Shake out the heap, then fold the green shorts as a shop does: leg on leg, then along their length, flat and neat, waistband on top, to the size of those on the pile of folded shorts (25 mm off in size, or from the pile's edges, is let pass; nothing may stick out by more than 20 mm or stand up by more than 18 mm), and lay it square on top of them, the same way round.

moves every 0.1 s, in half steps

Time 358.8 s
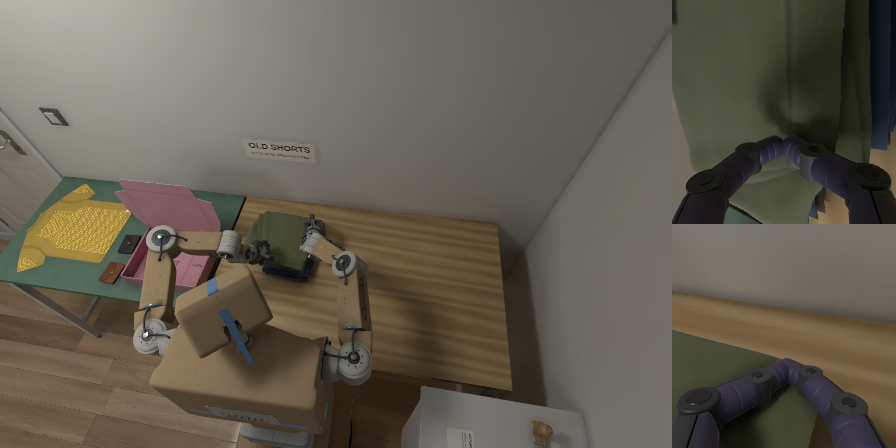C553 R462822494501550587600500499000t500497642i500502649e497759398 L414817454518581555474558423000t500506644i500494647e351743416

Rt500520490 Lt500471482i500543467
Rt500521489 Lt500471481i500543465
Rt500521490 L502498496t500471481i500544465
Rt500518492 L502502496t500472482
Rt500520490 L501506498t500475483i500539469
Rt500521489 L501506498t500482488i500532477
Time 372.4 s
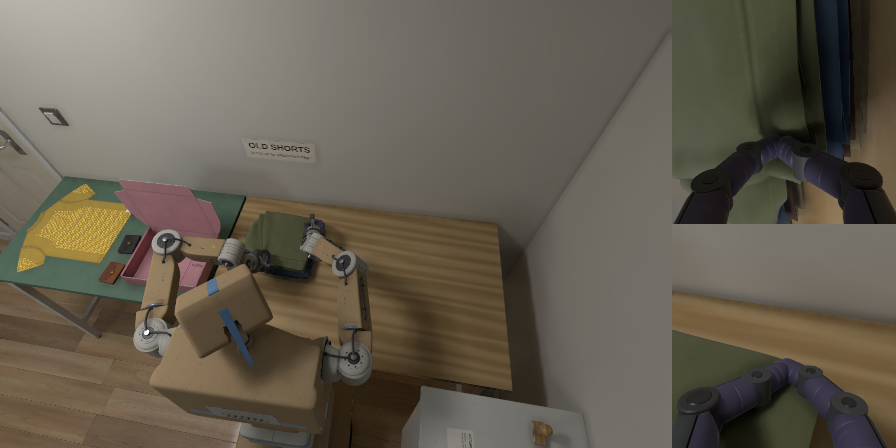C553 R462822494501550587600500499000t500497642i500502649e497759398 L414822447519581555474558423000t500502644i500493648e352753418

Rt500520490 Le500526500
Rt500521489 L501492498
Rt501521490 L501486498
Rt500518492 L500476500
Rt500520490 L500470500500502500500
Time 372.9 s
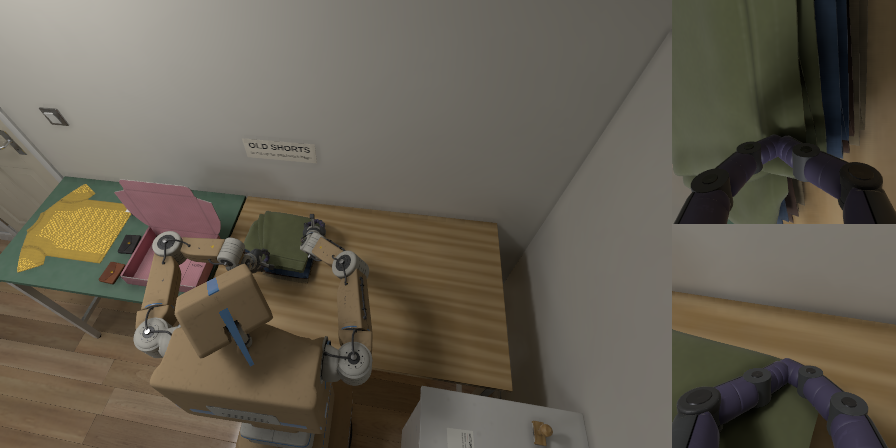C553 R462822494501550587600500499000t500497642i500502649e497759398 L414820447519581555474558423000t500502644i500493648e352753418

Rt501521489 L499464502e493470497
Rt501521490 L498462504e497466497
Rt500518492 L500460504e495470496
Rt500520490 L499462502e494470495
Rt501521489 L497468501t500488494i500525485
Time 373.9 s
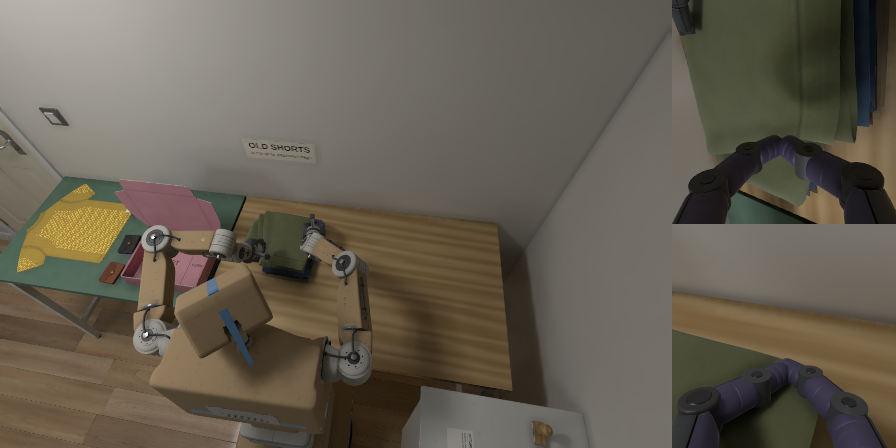C553 R462822494501550587600500499000t500497642i500502649e497759398 L412806450519581555474559423000t500504645i500493648e349741416

Rt500518492 Lt500500499i500506497
Rt501520490 Lt500500499i500505497
Rt501521489
Rt501521490
Rt500518492
Rt501520490
Rt501521489 Lt500499499
Rt501521490
Rt500518492 Li500504498
R502496496500500500500t501520490
Rt501521489
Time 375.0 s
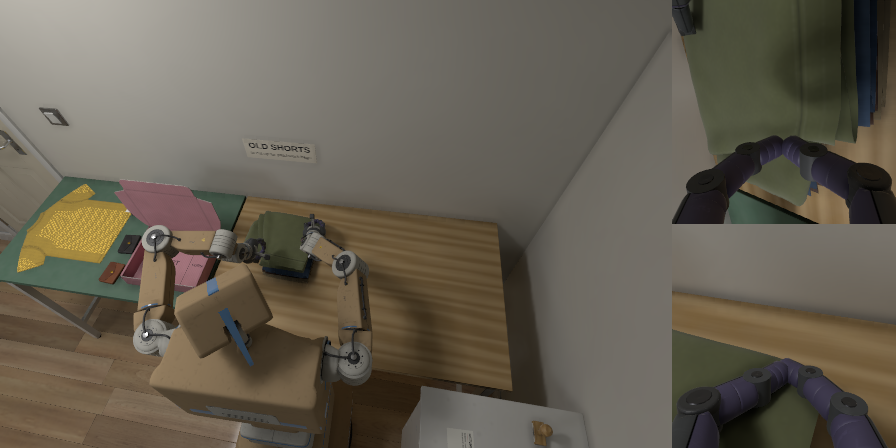C553 R462822494501550587600500499000t500497642i500502649e497759398 L412806450519581556474559423000t500506644i500493647e350741416

R502496496t501521490
R502488496t500518492
R500478496t501520490
R498472495t500516492
R494466493t500508495i500501370
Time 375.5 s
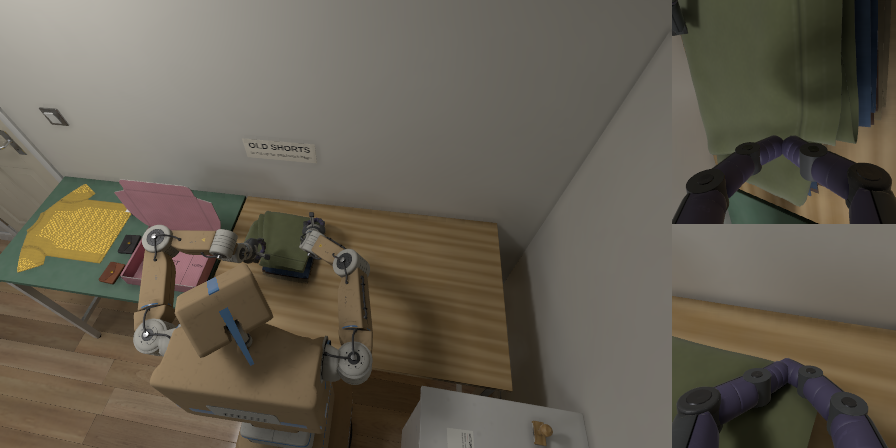C553 R462818494501550587600500499000t500497642i500502649e498756398 L413806450519581556474559423000t500506644i500493647e350741416

R491468491t500510494i500491372
R488468492500500500500t500511495i500489374
R486474492t500509497i500490375
R486480492i500490375
R490486493
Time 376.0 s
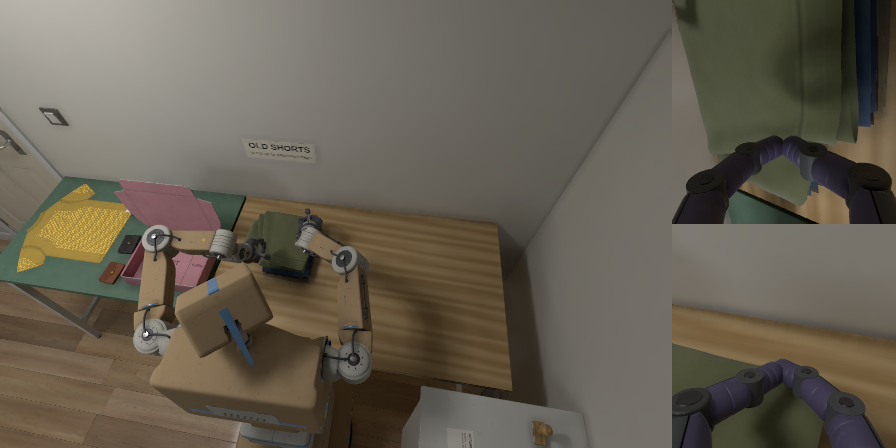C553 R459812492501550587600500499000t500492641i500498647e497752398 L412806450519581556474559423000t500506644i500493647e350741416

R493490492
R496492494t500510497
Rt500513495i500492376
Rt500512496i500493376
Rt500512495i500494377
Rt500511495i500495377
Rt500500501i500479388
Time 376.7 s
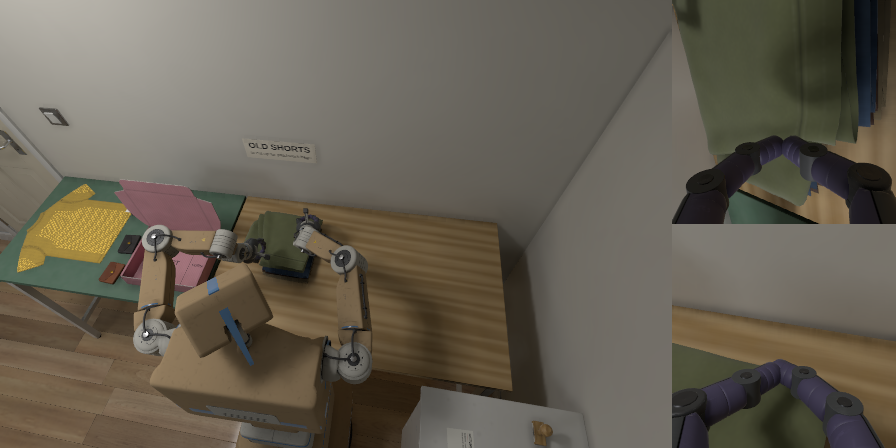C553 R457811492501550587600500499000t500491640i500496646e496751398 L412806450519581556474559423000t500506644i500493647e350741416

Rt500487508i500466420
Rt500459511i500478469
Rt500443506i500527506
Rt500453496i500594525
Rt500473495i500598524
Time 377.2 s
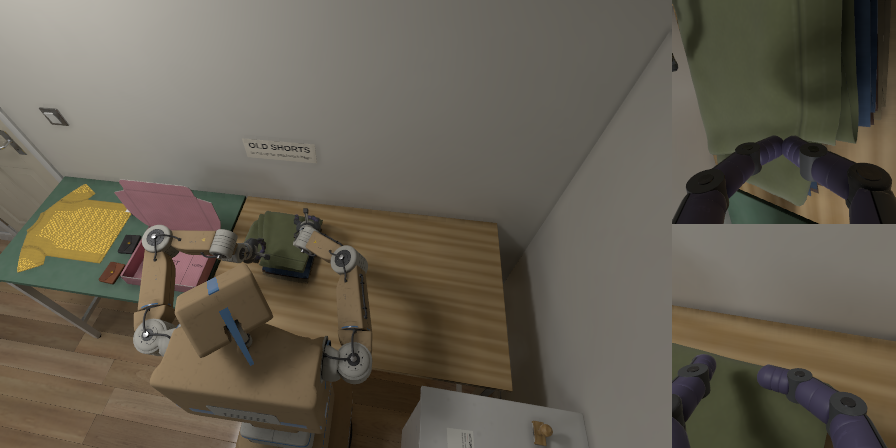C553 R457811492501550587600500499060t500432648i500509649e496751398 L412806450519581556474559423000t500506644i500493647e350741416

Rt500489497
Rt500497499i500528492
Rt500499499i500510496
R500492496498498499500t500501500
R501486494496496498500
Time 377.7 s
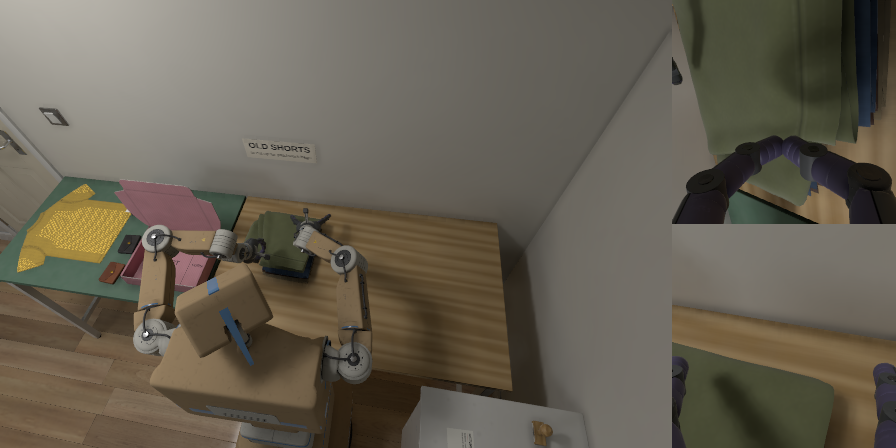C553 R457810492501551586600500499126t500422645i500576647e497751398 L412806450519581556474559423000t500506644i500493647e350741416

R501482494494496499500t500502501i500499500
R500478491491496500500t500502501i500499500
R500474487489496499500t500502501
R500468485487494499500
R498464479486492498500t500501500
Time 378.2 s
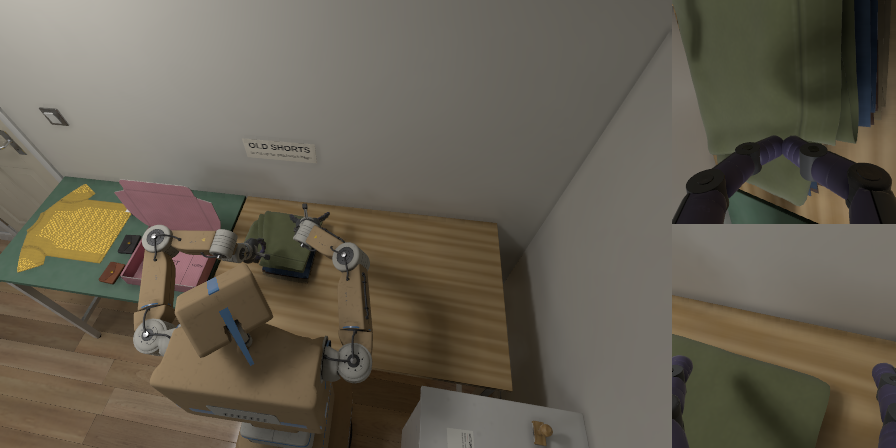C553 R457805490497558582600499504126t500424646i500575647e498745397 L412806450519581556474559423000t500506644i500493647e350741416

R497460472482492496500t500501500i500499499
R497456463479492497500 Lt500499499
R494454455478490499500
R494456447477490498500 Lt500499500
R494458440477490496500 Lt500499500
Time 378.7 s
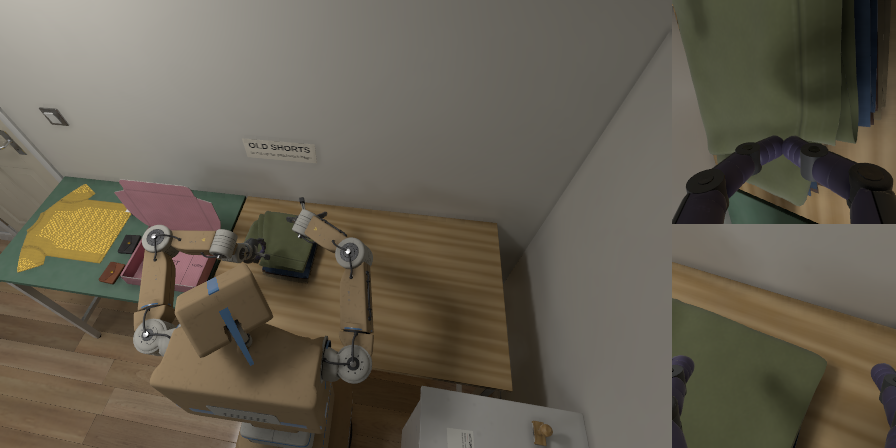C553 R455795479492571570599498513126t500425646i500573647e500734394 L413806450519581556474559423000t500507644i500493647e350741416

R493460438477490496500
R492466435479490497500
R492470437481492498500
R492474441483492499500
R493478448486494498500
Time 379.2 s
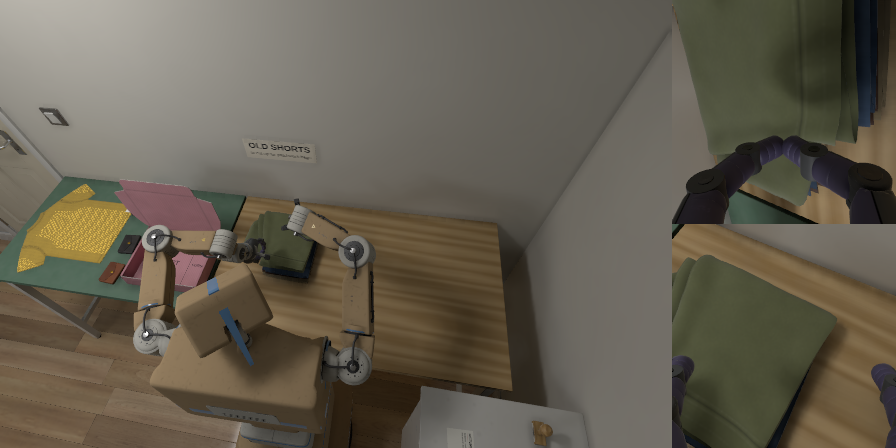C553 R453786463488582556598499522126t500425646i500574646e503725390 L412806450519581556474559423000t500507644i500493647e350741416

R495482454487496499500
R496486461490496498500
R497490468492496498500e498482490
R499492478e498482490
hold
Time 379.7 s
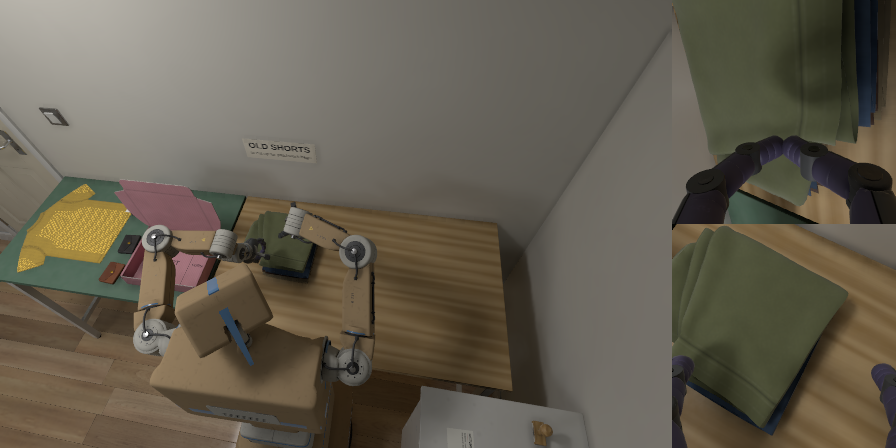C553 R452784454488586549597499525126t500425646i500574646e503720388 L412806450519581556474559423000t500507644i500493647e350741416

hold
hold
hold
R496502494t500508500i500491500 L499496497
R495504491500502500500t500512500i500487500 L497496497
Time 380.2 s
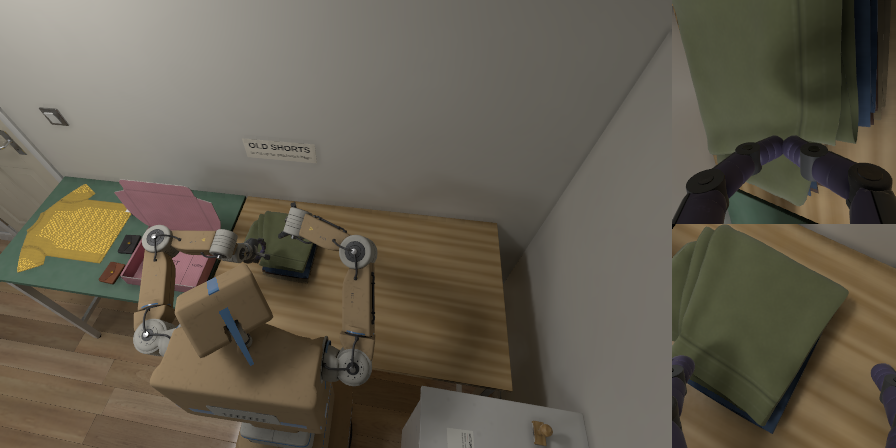C553 R451784454488586549597500525126t500427646i500571647e503720388 L412806450519581556474559423000t500507644i500493647e350741416

R493506490500504500500t500512500i500488500 L495496496
R492508490500504500500t500509500i500489500 L495494496
R490512489500506500500t500507500i500488500 L495494496
R490514489500506500500t500505500i500488500 L494494495e490494498
R489516486500508500500t500505500i500489500 L491494496
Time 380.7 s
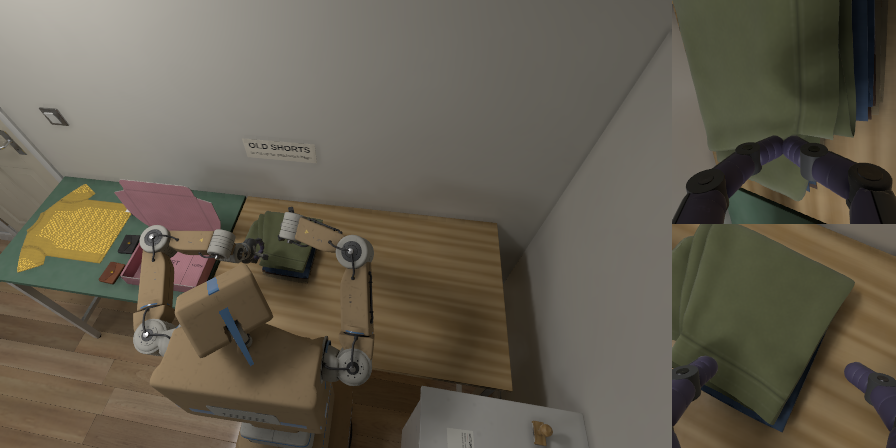C553 R449787452490587549598500521091t500443646i500551647e501721388 L411806449519581556474559423000t500507644i500493647e348740416

R487518485500508500500t500506500i500488500e481504502 L491494496
R483522484500510500500t500508500i500488500e476500500 L489494495
R483524484500510500500t500509500i500488500e475504502 L487494494
R483526484500512500500t500509500i500488500e473512505 L487492494
R485530484500512500500t500508500i500488500e475516506 L487492494
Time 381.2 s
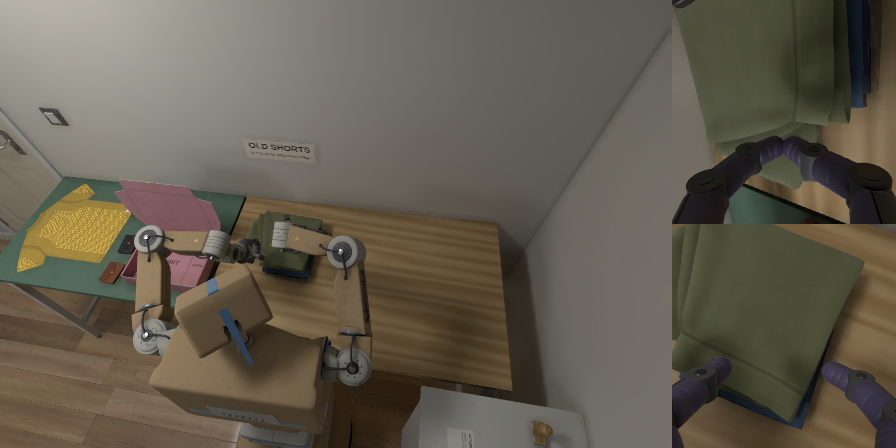C553 R445794448495587549599500511063t500455646i500534647e494722389 L407805449519581556474559423000t500507644i500493647e345740415

R487530485500512500500t500508500i500495500 L487492494
R487530485500512500500t500511500i500495500 L487492494
R488526488500512500500t500512500 L487492494
R489526491500510500500t500505500i500498500 L487494494
R491524491502510501500t500508498i500486496 L489494495
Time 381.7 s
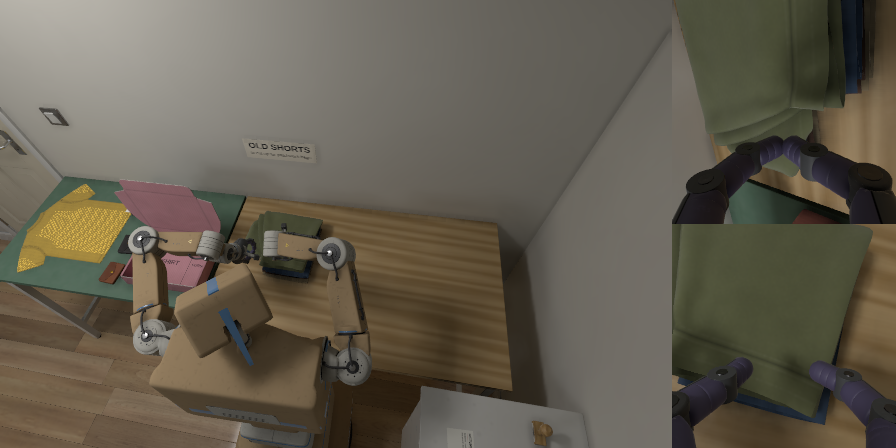C553 R441803445500587549600500500040t500469646i500526647e487726390 L403803448519581556474559423000t500507644i500493647e341739414

R494520493502510501500t500505500i500499500 L492494494
R494518493500508500500t500511497i500488496 L494494495
R496516494500506500500t500501501i500506502 L494494495
R495514496500506500500i500505501 L494494495
R497510497 L495496496
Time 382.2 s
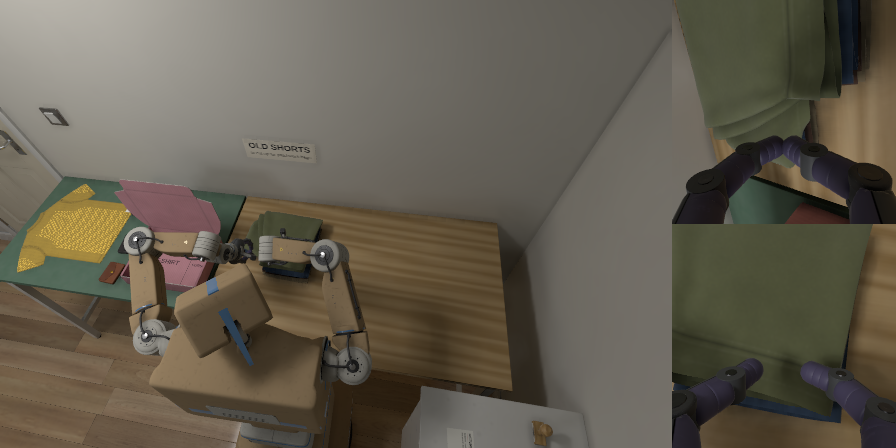C553 R439808444504587550600500492032t500475646i500523646e482730391 L401802447519581556474559423000t500507644i500493647e338738413

R500508496500504500500 L497496497
R500506496t500499500e496516505 L500496496
L500496496
hold
hold
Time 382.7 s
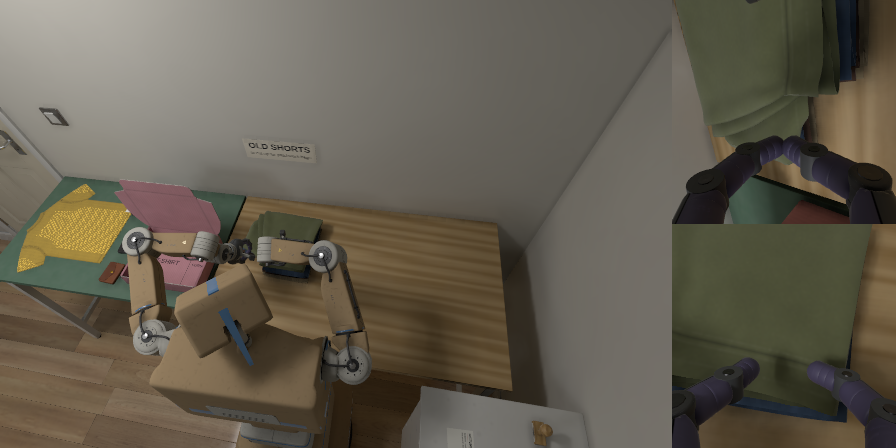C553 R438810444505587549600500491035t500474646i500525646e482732392 L400802447519581556474559423000t500507644i500493647e337738412

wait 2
R501504498
R501510498500502500500
R501516498e499520506
R499522497e498526508
R498526499502500501500e498528508
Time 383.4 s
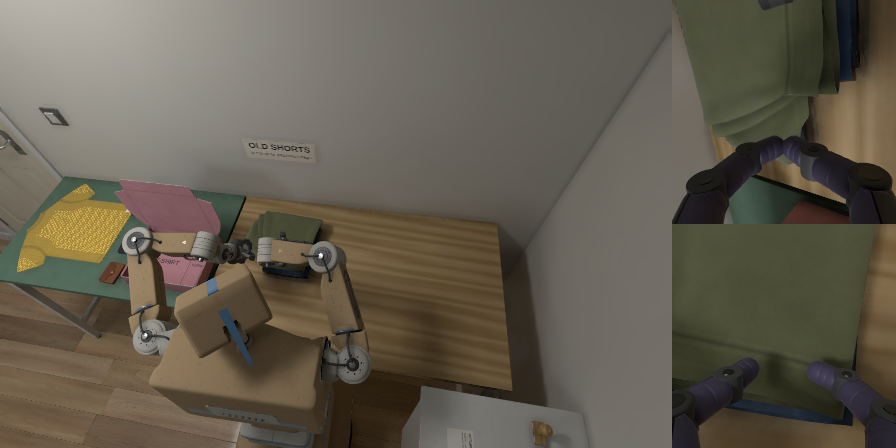C553 R438814444505587549600500490035t500474646i500525646e481735393 L400802447519581556474559423000t500507644i500493647e337738412

R498524499e498530508
R499518497
R501512498
Lt500498500
hold
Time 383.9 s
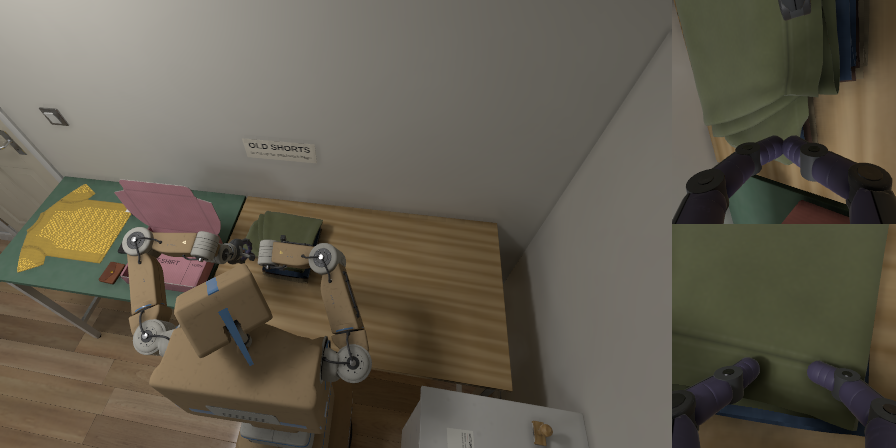C553 R438819445505586550600500490035t500474646i500525646e481740394 L400802447519581556474559423000t500507644i500493647e337738413

R502498496499502502500
hold
R502498496500500500500 Lt500499499
R502500496
R502504496
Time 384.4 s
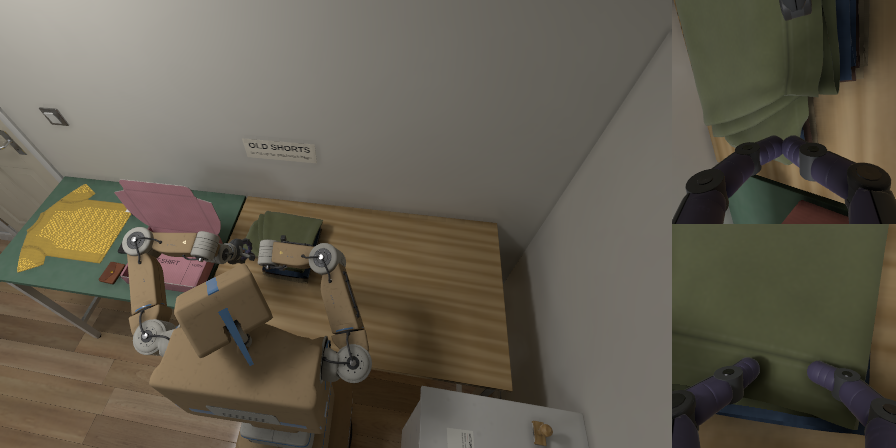C553 R437819445505587550599500490035t500474646i500525646e481740394 L400802447519581556474559423000t500506644i500493647e337738413

R501508498
R501508498
R502506496
R502506496
R503506499
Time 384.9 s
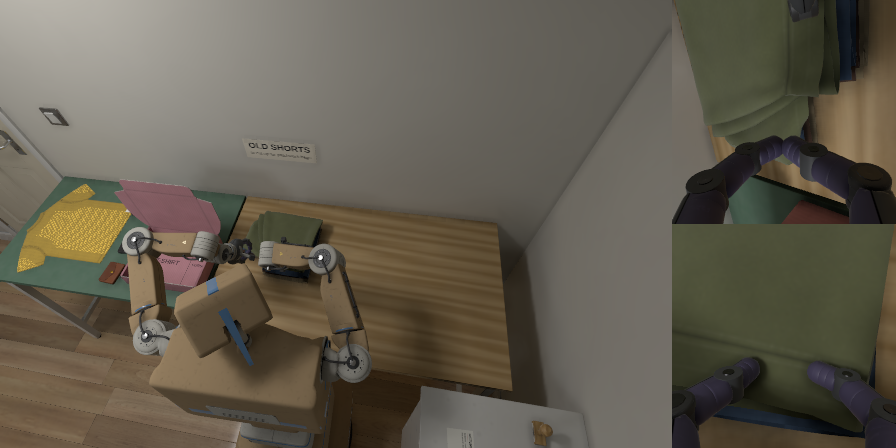C553 R437821445505587550599500490034t500474646i500525646e480742394 L400802447519581556474559423000t500506644i500493647e337738413

R503508499
R502496496i500501501
hold
hold
hold
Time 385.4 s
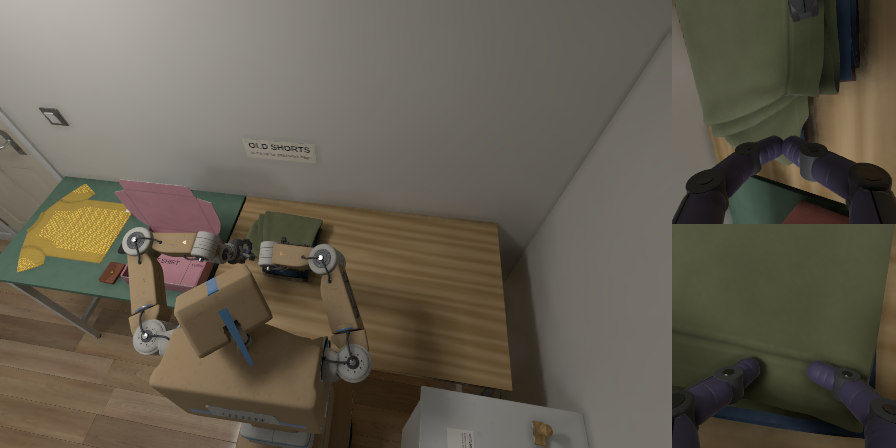C553 R437821445505587550599500490035t500474646i500525647e480742394 L400802447519581556474559423000t500506644i500493647e337738413

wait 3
R505498498
R508498497i500502501
R509500495
R511500494t500501499
R514500493
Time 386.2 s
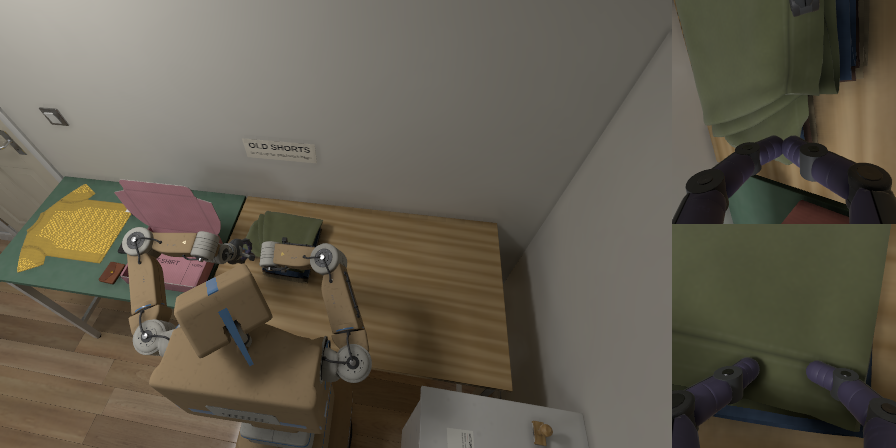C553 R439821444505587550599500490034t500473646i500524647e482741395 L400802447519581556474559423000t500506644i500493647e337738413

R514498493
R513498495i500504501
R511500494
R511500494e504494500
Ri500505500e501492498
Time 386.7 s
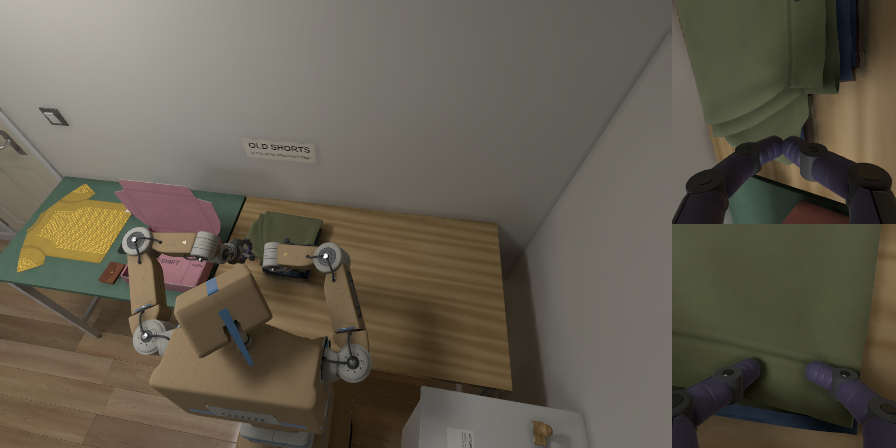C553 R441821443505587550599500490033t500474645i500524647e484740395 L400802447519581556474559423000t500506644i500493647e337738413

R506498496t500500501
R506500496i500505501e501494498
Ri500505501
R503498497
hold
hold
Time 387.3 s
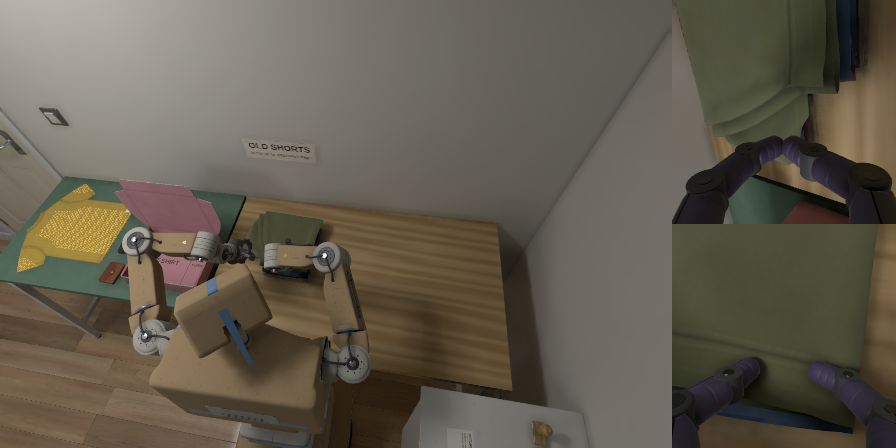C553 R442821443505587550599500490035t500474646i500526646e484739394 L400802447519581556474559423000t500506644i500493647e337738413

R505500498t500498499i500507501
R508500497t500495499i500509501 Lt500498500
R509500495t500495500i500510501 Li500505498
R508500497t500494500i500511501
R508500497t500494500i500511501
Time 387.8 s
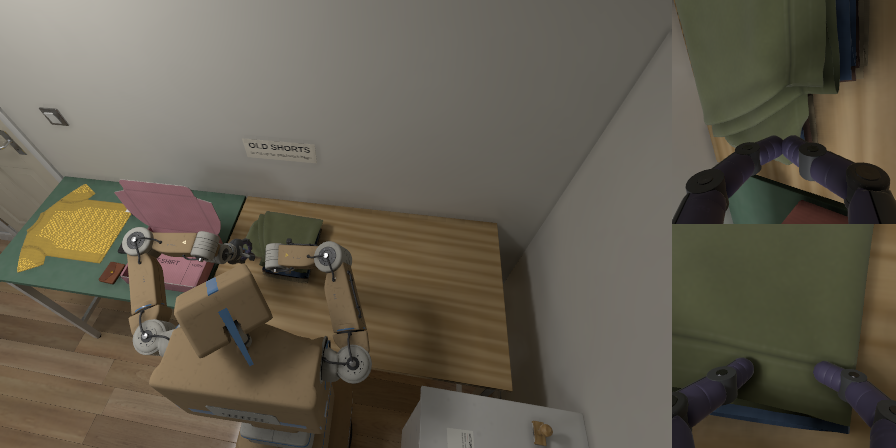C553 R443822443505587550599500490047t500468645i500531646e485739395 L400802447519581556474559423000t500506645i500493647e337738413

R509500495t500492500i500513501
R509500495i500512501 Lt500499499
R508500497t500495501
Rt500498500i500503500 Li500504498
Rt500509499i500484497
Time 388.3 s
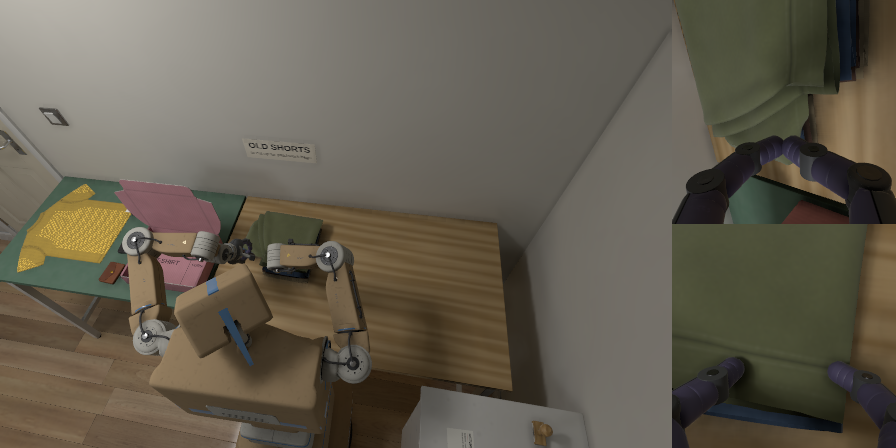C553 R444822443505587550599500490061t500463646i500540647e486738395 L400802447519581556474559423000t500506644i500493647e337738413

Rt500521495i500466491
Rt500531490i500454482
Rt500526492i500465486
Rt500513497i500485496
Rt500504502i500500504
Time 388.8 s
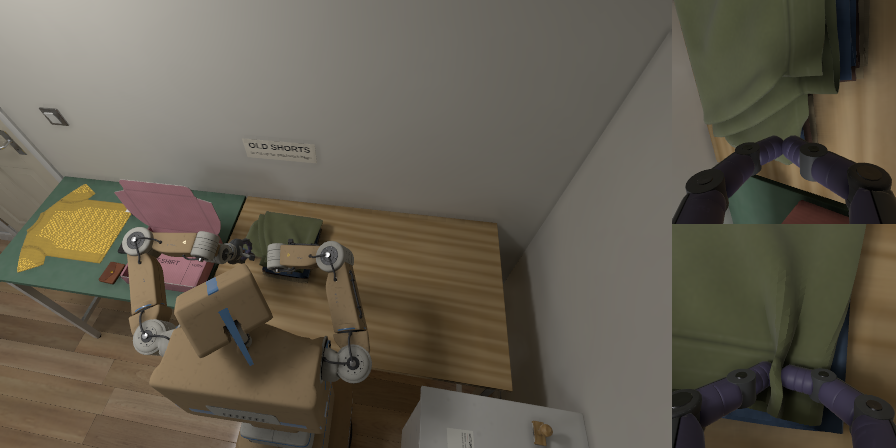C553 R444822443505587550599500490001t500487641i500505639e486739395 L400802447519581556474559423000t500506644i500493647e337738413

Rt500501502i500503504
Rt500500502i500504504
Ri500503503
Rt500499502i500504503
hold
Rt500497501i500504502
R501492498502500501500t500485503i500517504
R501486498504498500500t500466503i500536504
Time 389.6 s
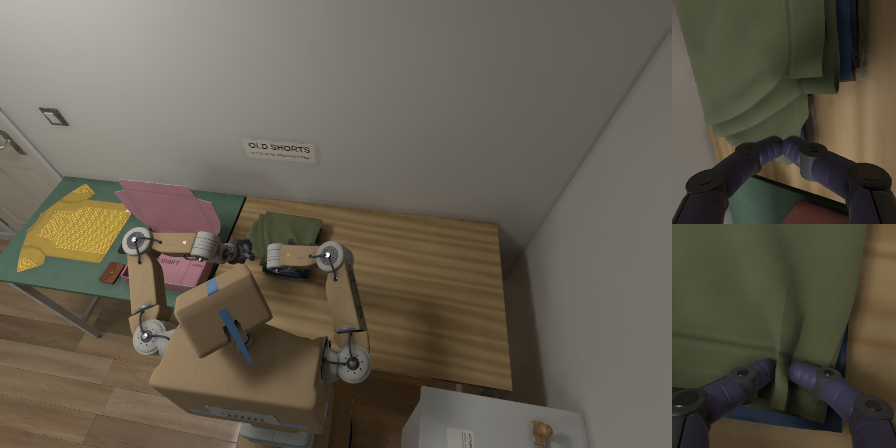C553 R444821443505586550599500490014t500483645i500513645e486738395 L400802447519581556474559423000t500506644i500493647e337738413

R503480497t500459501i500544502
R503476497504498500500i500539498
R504470500506498501500t500485498i500528496
R504464502507496499500i500509498
R503460503507496499500i500499500
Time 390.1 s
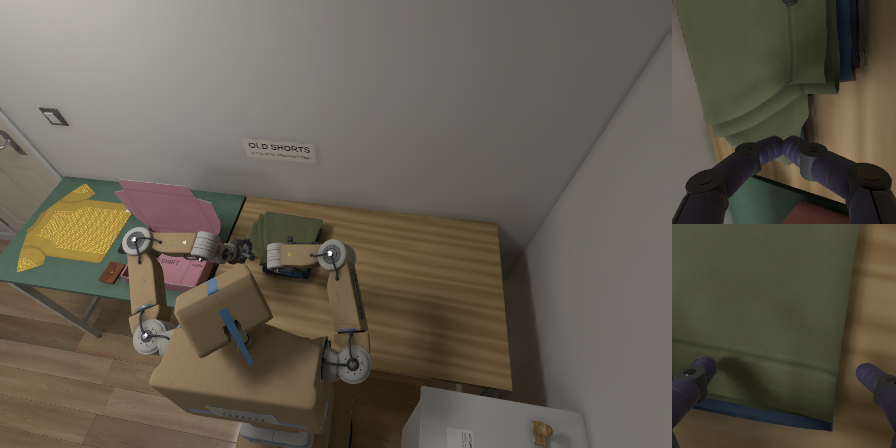C553 R444814444504583555600500493104t500442646i500562646e488733393 L400802447519581556474559423000t500506644i500493647e337738413

R504458506509496500500e507470490
R507456508509496500500e507462485
R509458509509496500500e509470489
R510462511509496500500e512478492
R508466512507496499500
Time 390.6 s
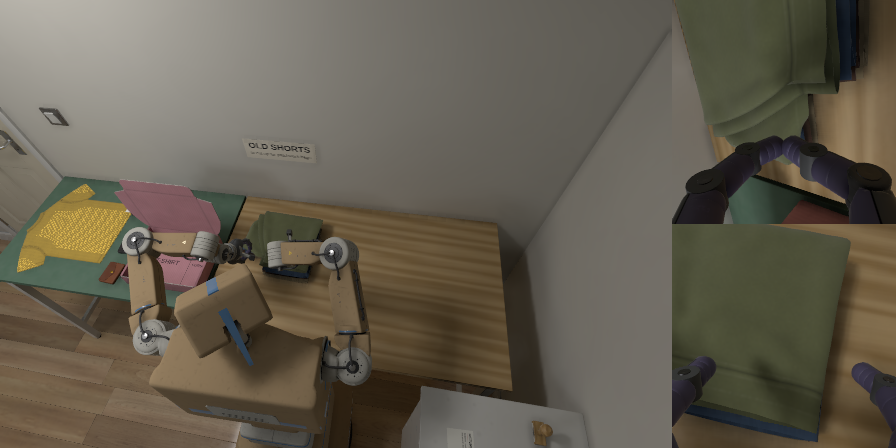C553 R446804446502579561600500496100t500441646i500559647e490726391 L400802447519581556474559423000t500506644i500493647e337738413

R508472512507496499500
R507478510
R506482505504498500500
R505486502
hold
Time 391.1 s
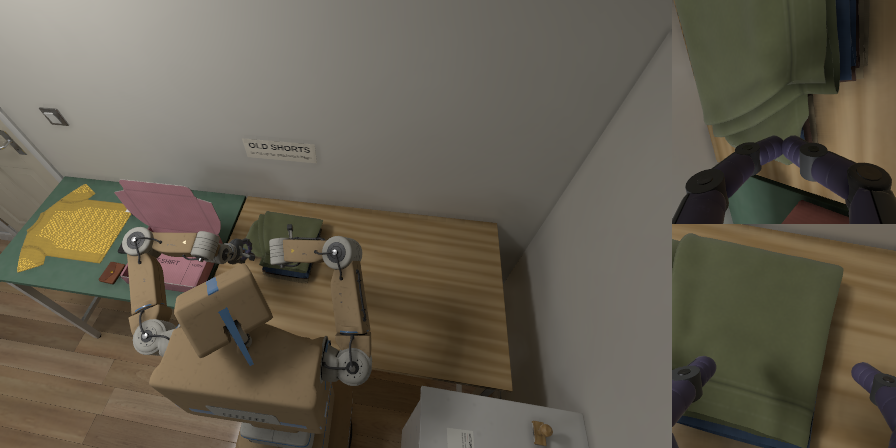C553 R447799449501576564600500499100t500441646i500559647e492723390 L400802447519581556474559423000t500506644i500493647e337738413

R501496498
R501496498
hold
R501498498
R499504502
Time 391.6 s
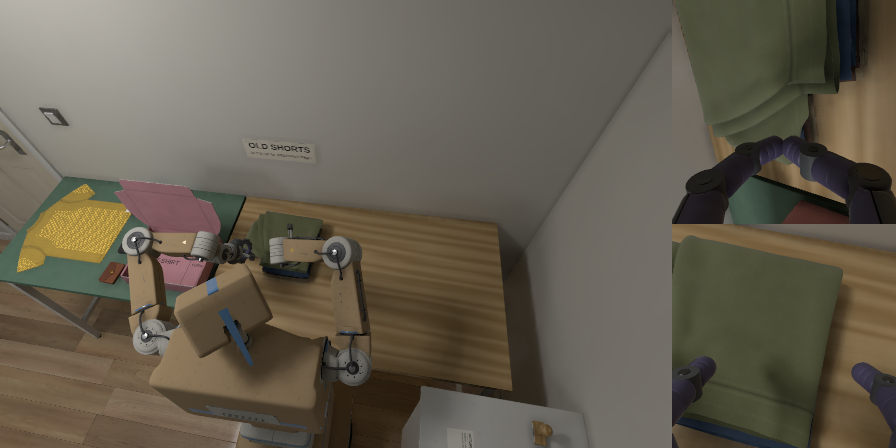C553 R447799450501576564600500499100t500441646i500559647e492723390 L400802447519581556474559423000t500506644i500493647e337738413

R497510507
R492516512502502501500
R492522514502504501500
R489528515502504501500
R490534517502504501500
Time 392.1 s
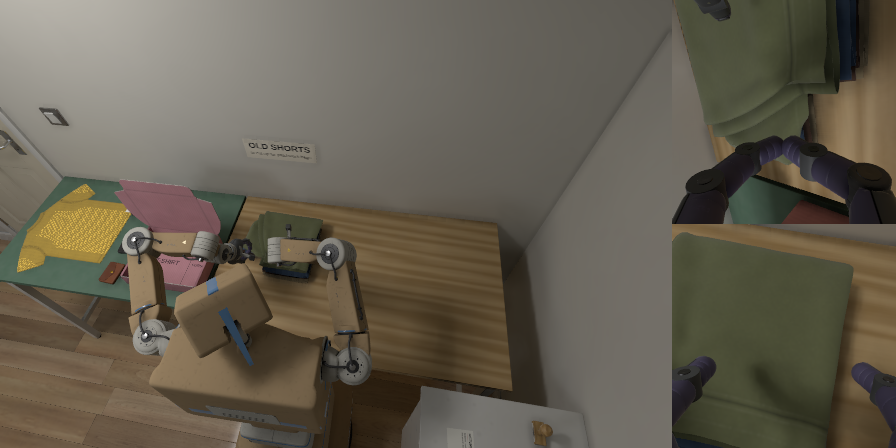C553 R444805454503576565600500496100t500441646i500559647e488728391 L400802447519581556474559423000t500506644i500493647e337738413

R490542517502504501500
R490544513504504500500
R493542510504504500500
R495538506502504501500
R497532503502504501500e490536507
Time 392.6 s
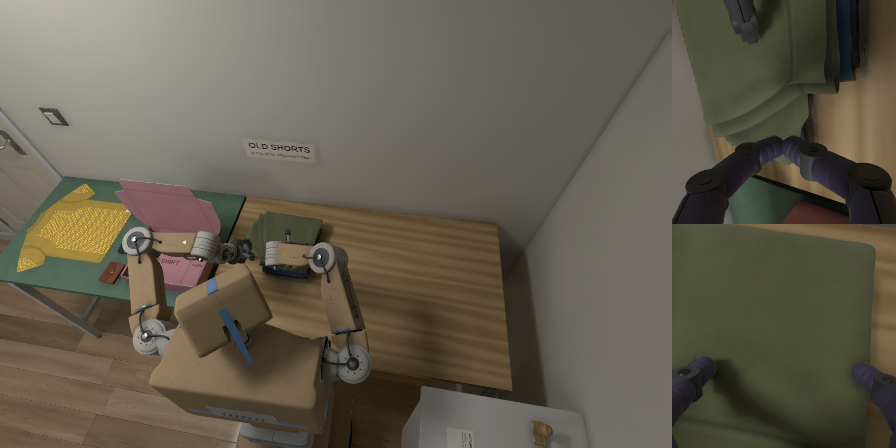C553 R442817458505575566600500492100t500441646i500559647e482737393 L400802447519581556474559423000t500506644i500493647e337738413

R500528500e498538508
R501520498502502501500e501532507
R503512499e498518504
R502504496
hold
